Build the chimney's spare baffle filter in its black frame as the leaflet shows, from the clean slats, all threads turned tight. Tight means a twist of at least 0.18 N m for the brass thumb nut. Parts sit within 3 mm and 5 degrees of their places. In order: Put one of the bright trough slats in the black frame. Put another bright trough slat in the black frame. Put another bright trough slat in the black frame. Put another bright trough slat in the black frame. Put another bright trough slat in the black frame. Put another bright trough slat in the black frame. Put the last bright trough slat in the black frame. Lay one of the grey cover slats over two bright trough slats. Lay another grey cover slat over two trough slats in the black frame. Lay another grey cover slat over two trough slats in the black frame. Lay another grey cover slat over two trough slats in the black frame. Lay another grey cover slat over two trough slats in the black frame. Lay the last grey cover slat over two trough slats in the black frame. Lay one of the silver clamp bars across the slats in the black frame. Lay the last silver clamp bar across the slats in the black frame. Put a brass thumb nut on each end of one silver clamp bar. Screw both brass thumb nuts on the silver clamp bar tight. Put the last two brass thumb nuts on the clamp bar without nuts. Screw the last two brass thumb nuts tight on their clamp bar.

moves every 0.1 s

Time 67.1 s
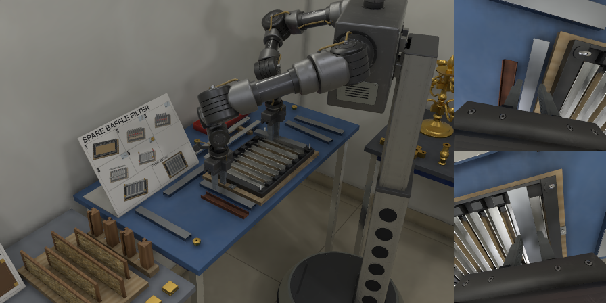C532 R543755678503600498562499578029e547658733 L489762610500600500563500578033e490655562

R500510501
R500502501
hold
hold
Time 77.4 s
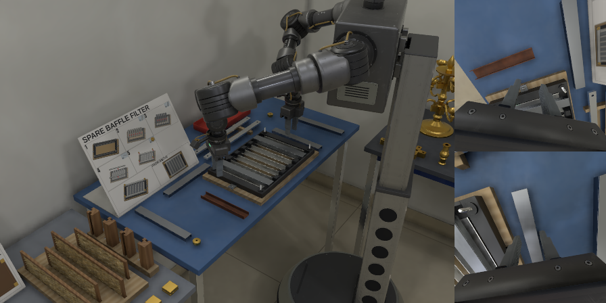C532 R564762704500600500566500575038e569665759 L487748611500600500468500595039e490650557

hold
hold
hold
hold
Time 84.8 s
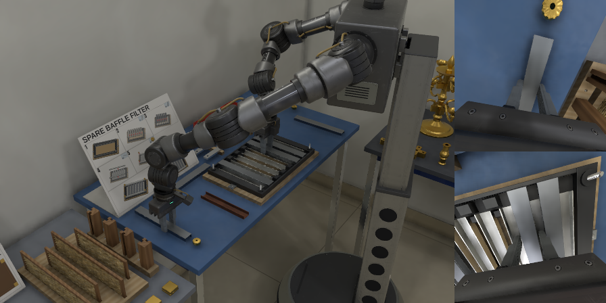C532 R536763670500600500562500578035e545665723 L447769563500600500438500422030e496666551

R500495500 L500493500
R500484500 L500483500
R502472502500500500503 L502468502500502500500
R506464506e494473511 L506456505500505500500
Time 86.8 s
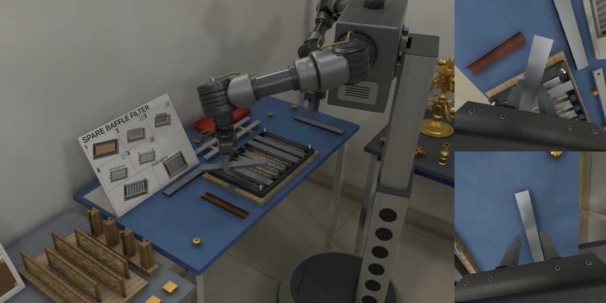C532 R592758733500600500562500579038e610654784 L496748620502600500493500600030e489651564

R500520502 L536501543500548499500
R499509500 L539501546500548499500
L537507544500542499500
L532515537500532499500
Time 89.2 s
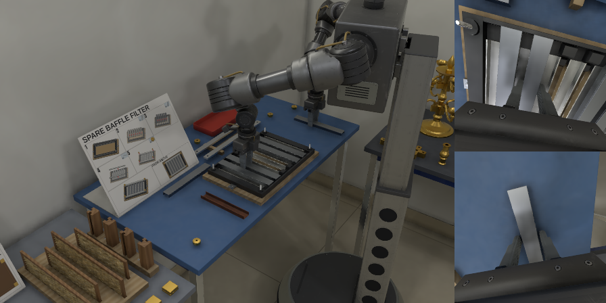C532 R592769733501600500561500579038e610661781 L514763643500600500562500578030e495663594

hold
R500500500
hold
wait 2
L500501500500500500510
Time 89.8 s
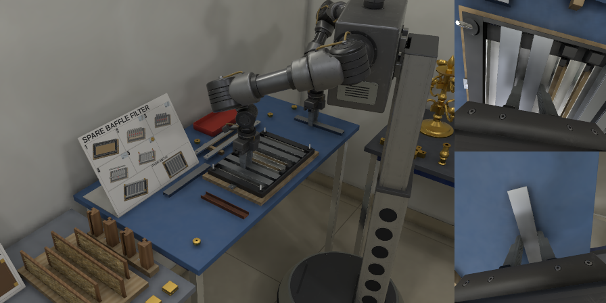C532 R592769733501600500561500579029e610661782 L514763643500600500562500578030e495663594

L500501500500500500506
hold
hold
R500495500 L500494500
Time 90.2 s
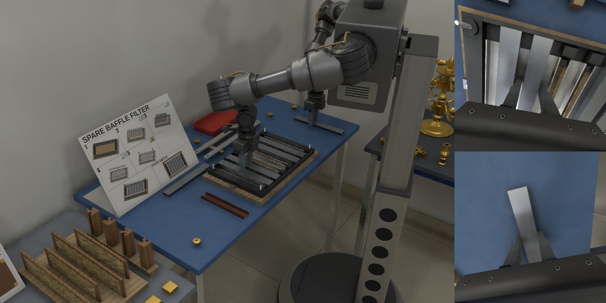C532 R592769733501600500561500579029e610661782 L514763643500600500562500578036e495663594

R500485500 L500484499
R498471498 L498473499500497500503e492479498
R496458495 L493465498500492500500
R490456488 L482467494500484500500
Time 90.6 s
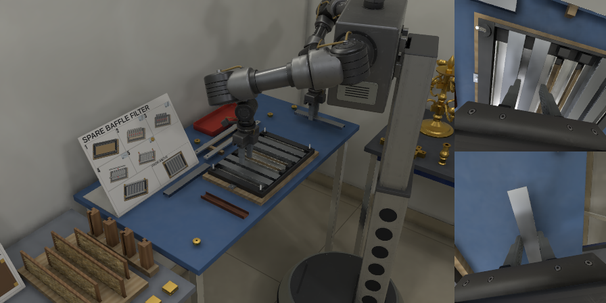C532 R592759732500600499561500579029e609656783 L513754642500600500559500581039e492656593

R481461478e456482493 L468476489500476500500
R471473466e433491479 L455489484500468499500
R461486456e420499465 L446497482500460499500
R456495450500500499500e420504455 L442500481500455500500
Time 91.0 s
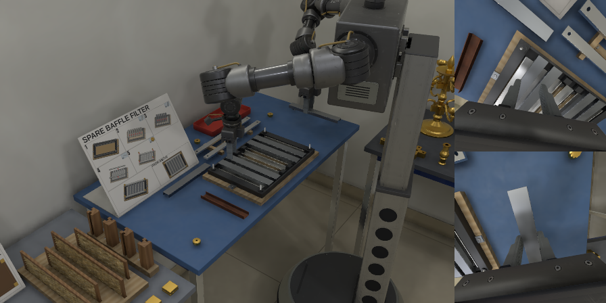C532 R582748721500600500561500579029e587652777 L497747638500600500521500598039e489652584

R455499448500501499500e427504451 L444500481500453500500
R457499448499501499500e438503448 L445499482500453500500
R458500448e447502449 L445499481500453500500
R457499449e455500449 L444502482500456501500
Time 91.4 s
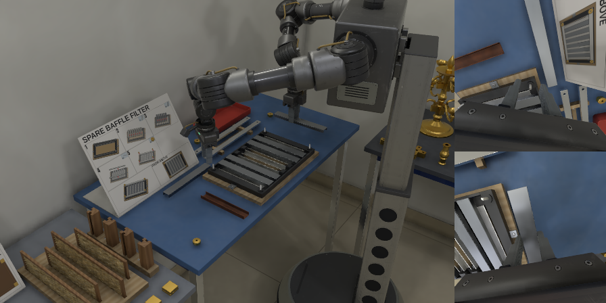C532 R566748703502600499562500579029e561653757 L477748631501600500465500594039e489652578

R456500448e460500448 L443507481500460501500
R456500448499500499500e467501449 L452517484500471501500
R456500448e471500449 L466527489500482501500
R457500450e475498450 L482532495499492501500
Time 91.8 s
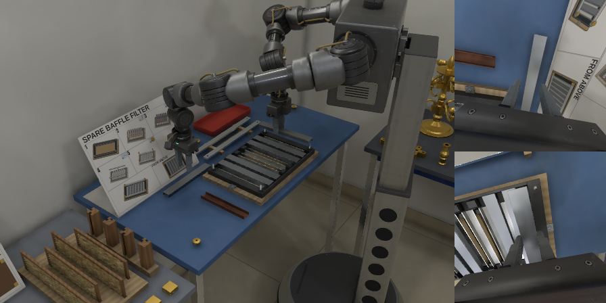C532 R546748680503600499562499579029e547653736 L455753624501600501423500564039e490656583

R458501451 L493529499
R463507456 L499520501
R471516465 L501510501
R482522478
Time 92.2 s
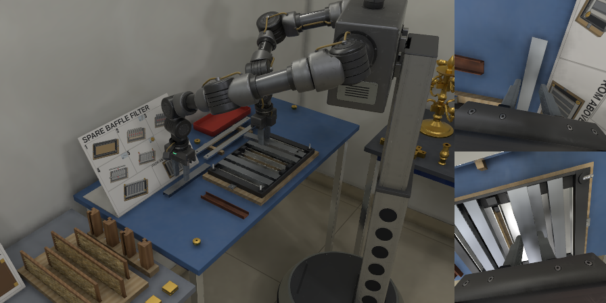C532 R531751663503600498562499579029e540655717 L454762623500600500422500562039e493662589

R492523490
R498518498499500500500 L501500501500500500500
hold
hold
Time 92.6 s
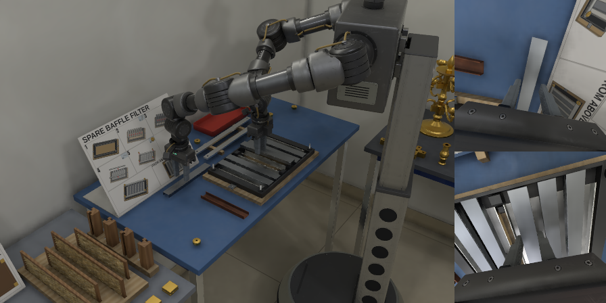C532 R529758660503600498562500579029e541660713 L454762623500600500422500562039e493662589

hold
R500500500
R500501500
R501505501 L501506500
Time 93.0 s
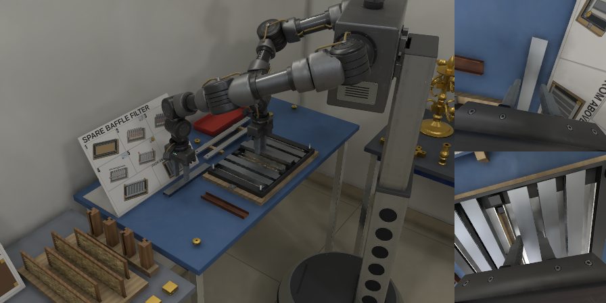C532 R529758660503600498562500579029e541660713 L454762623500600500422500563039e493662589

R501509501 L501512500
R500510501 L501516499
R500508500 L500515500
R499505501 L500511499
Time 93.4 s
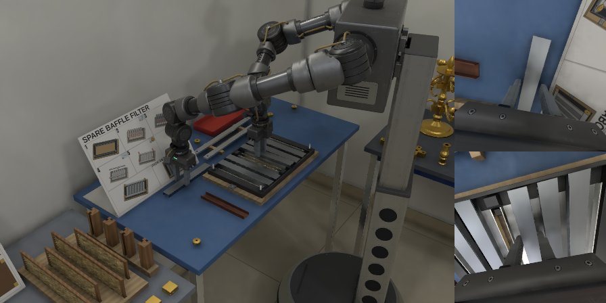C532 R529761660503600498562500579029e541662713 L454767623500600500422500563039e495666592

R498502501500501501500 L501507500
R498502502502501503500 L500502500
R500503500503500503500
R500502499502500502500
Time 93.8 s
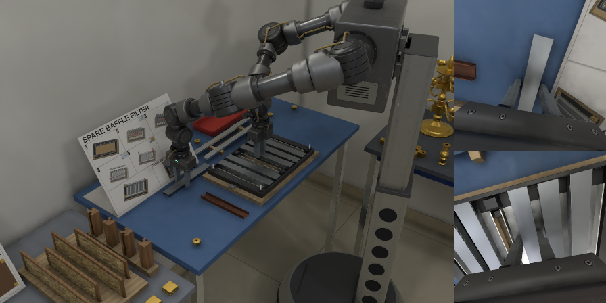C532 R528763661501600499562500578029e542663712 L454769623500600500422500563039e496667593

R500501499
hold
L500500500500500500462
hold
hold
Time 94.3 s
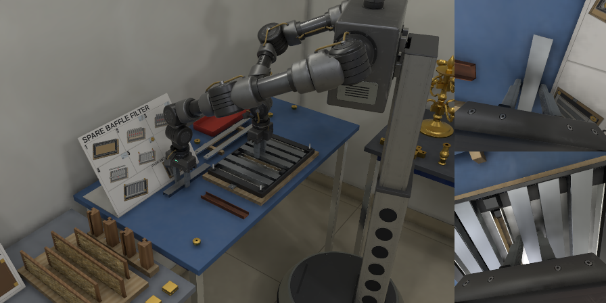C532 R528763661500600500562500579029e542663712 L454769623500600500422500563034e496667593

hold
hold
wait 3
R500500500500500500510
R500500500500500500506
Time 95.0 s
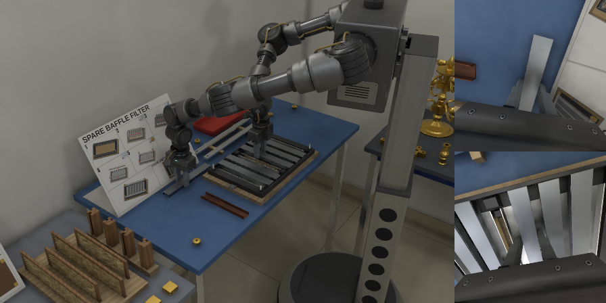C532 R528763661500600500562500579038e542663712 L454769623500600500422500563030e496667594

hold
hold
R501495500 L500494500
R501486500 L500484500
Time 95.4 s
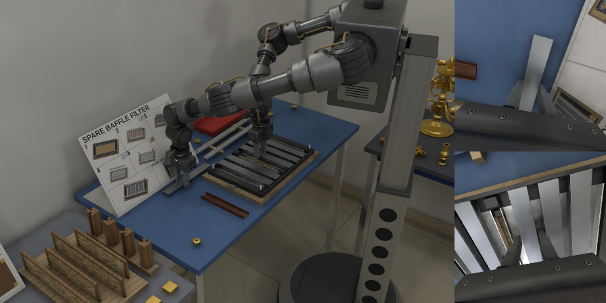C532 R528762661500600500562500579035e541663712 L454768623500600500422500563030e496666593

R499474502500503500497 L502469501501501500500
R498465506500508500500 L507456503501503500500
R494467516500514500500 L517453507500509500500
R490477529500520500500 L531461513500517499500
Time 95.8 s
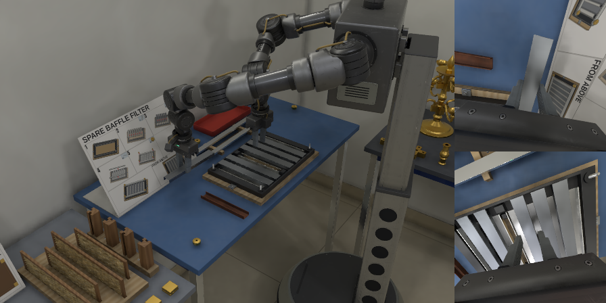C532 R527749664500600500572500570032e540656716 L458752625499600500427499569030e491657582

R485488543500528500500e507489535 L545475520500527499500
R482496553500537500500 L556488525500537498500
R479499557500543500500 L563497528500544498500e499494509
R479500558500546500500 L565500527500547498500
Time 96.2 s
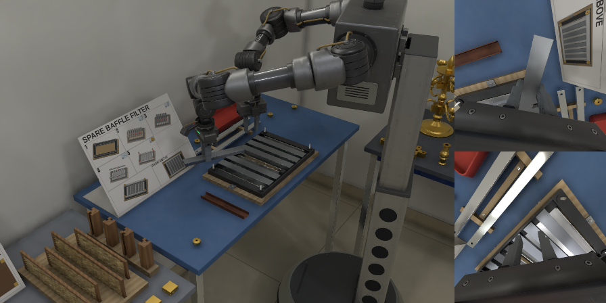C532 R519748685500600500597500525032e545653731 L480747634501600500470500596030e489653580

R480500556500546500500 L564500526500548498500
R480500556500545500500 L563500526500548498500
R479501558500544500500 L564501527500547498500
R479503560500541500500 L564502527500544498500
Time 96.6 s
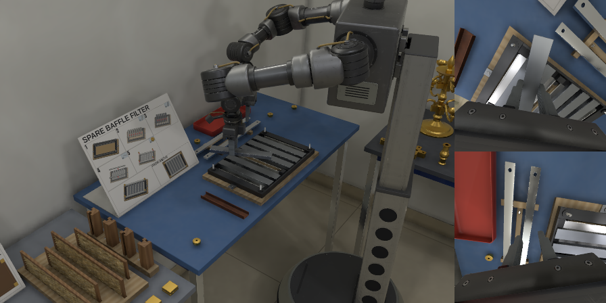C532 R511748708500600500593500464032e551654744 L505748644502600499534500594030e491652590

R482509552500533500500 L557507524500535499500
R485516540500524500500 L546516519499525499500
R491521525500514500500 L529522512499515499500
R495522511 L514524504
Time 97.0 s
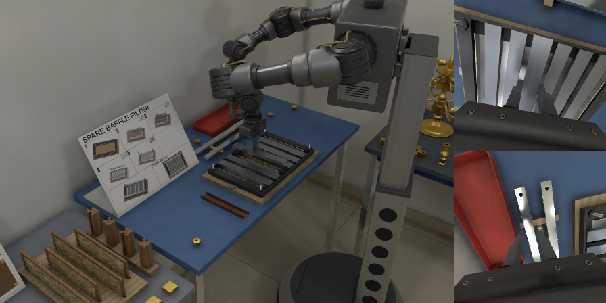C532 R506754723501600499578499438032e554657747 L521754651503600497562501578030e496658604

R498517502 L503518500501501500500
R499509498 L501510499
hold
hold
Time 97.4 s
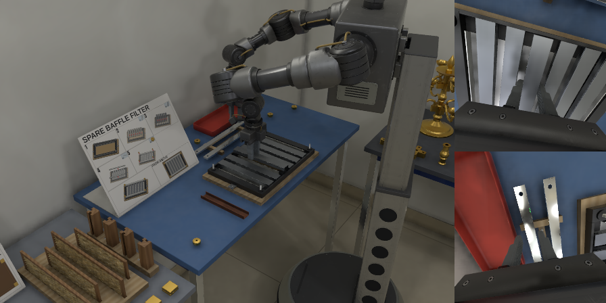C532 R506758722500600500579499438032e554660745 L522758651503600498562500578030e497661604

hold
hold
hold
R494500492 L499505500
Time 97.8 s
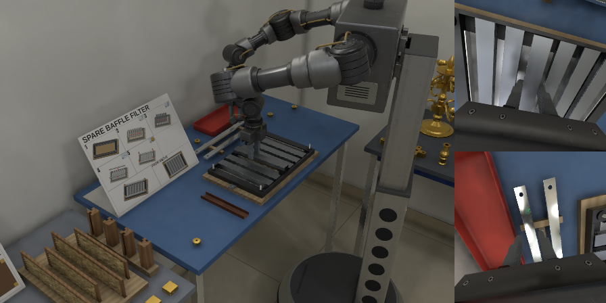C532 R506758723500600500578499438032e555660745 L522758651503600498562500578030e497661604

R488502484 L500509500
R481504474 L500510500
R477505469 L499508500
R475504467 L498505501
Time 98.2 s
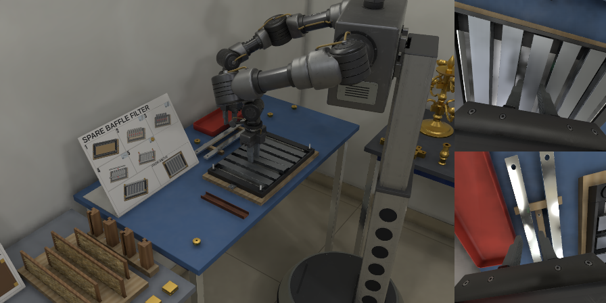C532 R498759712501600499579499438032e549661734 L521762651503600498562500578030e498663604

R477504470 L497502502
R484507479 L498502501501500502500
R491511488 L500503500502500503500
R497512496
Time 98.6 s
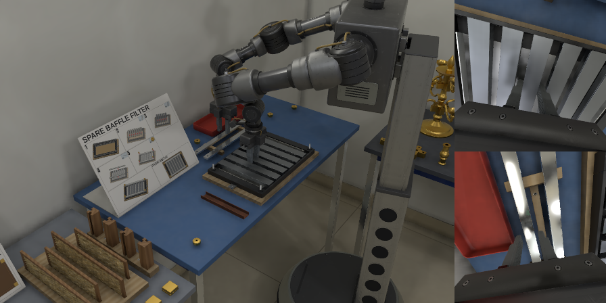C532 R492763705501600500579499438032e544664719 L521763652500600500562500578030e498664604

R499511499
R500508501
R500505500
R500502500
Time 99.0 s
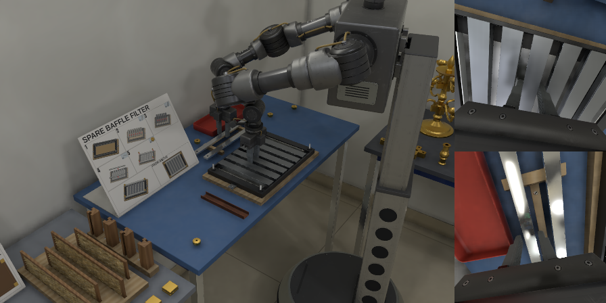C532 R492765705500600500579499438032e544666716 L521763652500600500562500578030e498664604

L500501500500500500500
R500501500
R500500500501500500468
hold
hold
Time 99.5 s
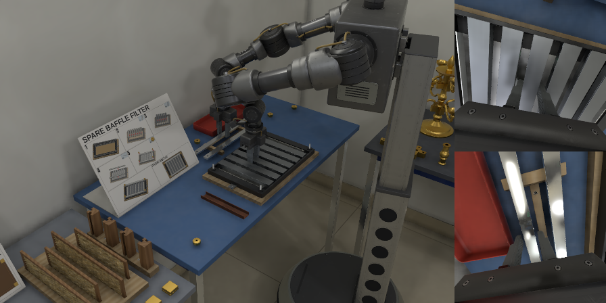C532 R492766705500600501579500438024e544666716 L521763652500600500562500578030e498664603

hold
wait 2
L500500500500500500510
L500500500500500500506
hold
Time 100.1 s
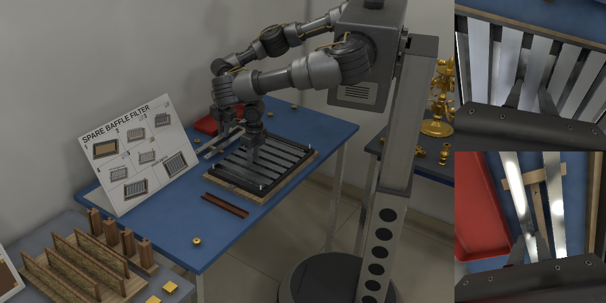C532 R492766705500600500579500438021e544666716 L521763652500600500562500578036e498664603

hold
R500494500 L501494500
R500482500 L501484500
R502468498e500477525 L498472498
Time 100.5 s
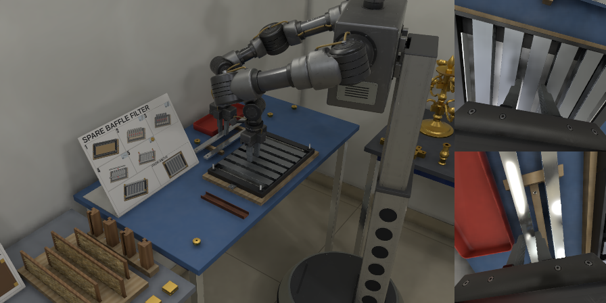C532 R492762705500600501579500438021e544664718 L521759652500600500562500578036e497663603

R508457494e501472532 L493463494500498500500
R520460484499500500500e504477533 L484466484500496500500e485472482
R533471473e507489528 L473477471500494500500
R539486458e503494511 L462489460500492499500
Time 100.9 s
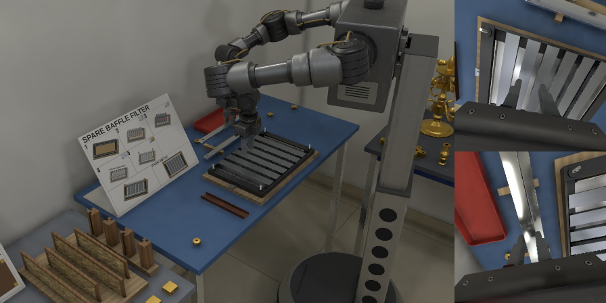C532 R501748698499600500578501438021e545656730 L513748644499600500558500582036e492653596

R536495444e493491489 L454496452500490499500
R525500436500500499500e486495468 L450499449500489500500
R513504437e486503457 L449499447500488500500
R504508450e490509459 L449498448500488500500
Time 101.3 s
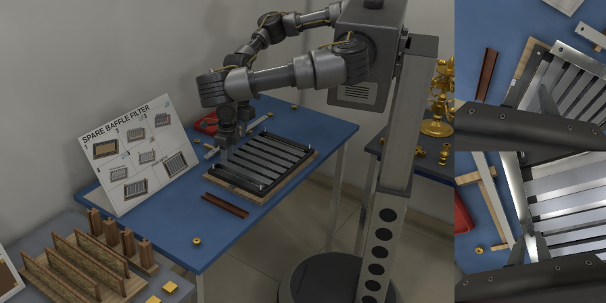C532 R510748674500600500578500438021e541655721 L493747624500600500544500590036e488649574

R501514470 L451498450500488500500
R500514487 L451498451499488500500
L450497450499488500500
L452498453500490501500
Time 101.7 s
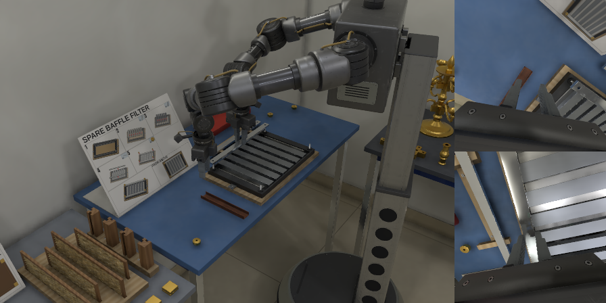C532 R509753668500600500578500438021e540658713 L474746604501600500529500596036e489645557

L455498454500491501500
L463498461500494501500
L474499472500496500500
L484499484
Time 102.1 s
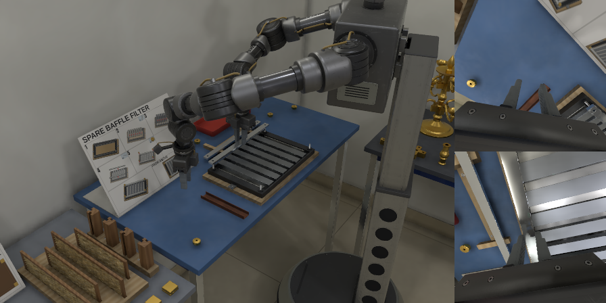C532 R509753668500600500578500438021e540658714 L460746590500600500521500598036e491644549

hold
L498499499
L501500500
hold
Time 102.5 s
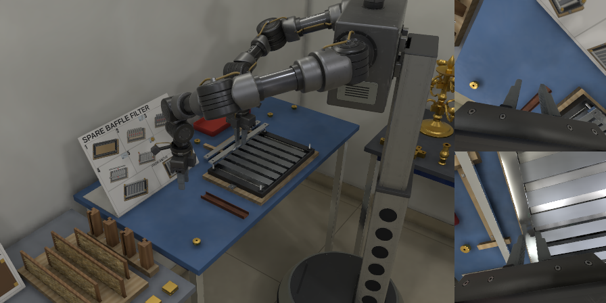C532 R509753668500600500578500438021e540658714 L459745590500600500521500598036e491644548

hold
hold
R500501500
R500503500
R501505500
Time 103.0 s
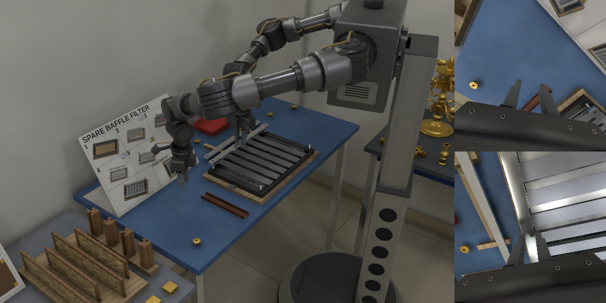C532 R509753668500600500578500438021e540659713 L459745590500600500521500598036e491644548

R500505500
R500506500
R500507500
R501508500
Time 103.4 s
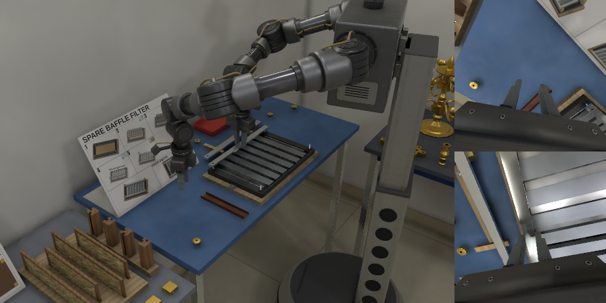C532 R509756668500600500578500438021e541660713 L459745590500600500521500598036e491644548

R501508500
hold
hold
hold
R500501500
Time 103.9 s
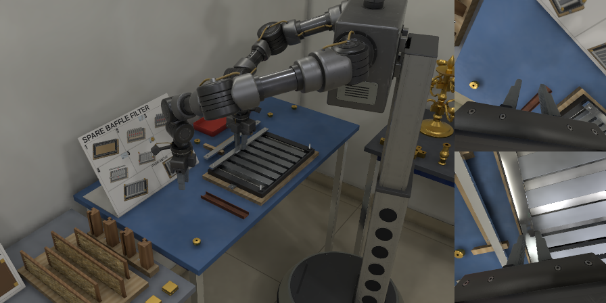C532 R510758668500600500578500438021e541662712 L459745590500600500521500598036e491644548

R500503500
R500504500
R500503500500500500510
R500501500500500500509
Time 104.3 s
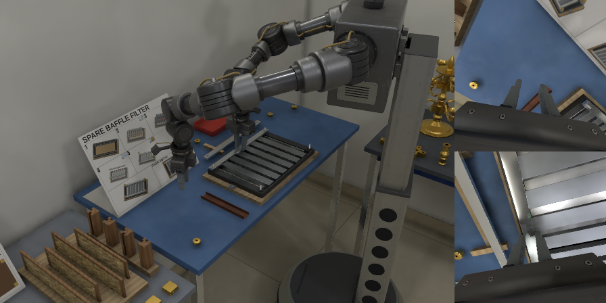C532 R509759668500600500578500438024e541663711 L459745590500600500521500598036e491644548

hold
hold
R500498500
R500489500
R500477501500501500500
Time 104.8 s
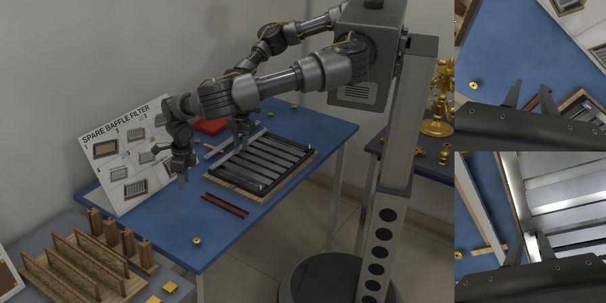C532 R509758668500600500578500438030e541662712 L459745590500600500521500598036e491644548

R499470507500503500500
R497470517500505500500
R494478531500506500500
R492488541500507500500e505487530
